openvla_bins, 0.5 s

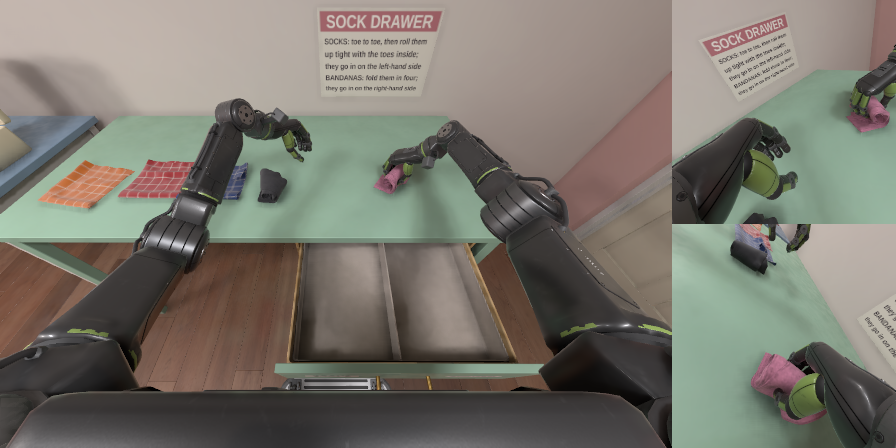R 198 -148 760, -4 59 81, -83 -48 30, 15, tips 15 35 122, 21 64 125, 4 67 124, -13 66 121, -28 68 109. L -96 -215 675, 37 54 76, -36 83 -42, 29, tips 15 -25 124, 21 -69 125, 4 -69 126, -13 -70 122, -28 -71 109. Base. Head 0 52. Camera 720, 0 -61 -79

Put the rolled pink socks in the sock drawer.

126 126 129 128 128 128 0 129 135 125 128 123 126 129 124 127 128 124 128 128 126 128 128 128 128 128 128 128 78 128 128 128 128 128 128 128 128 128 128 128 128 128 128 128 128 128 128 128 128
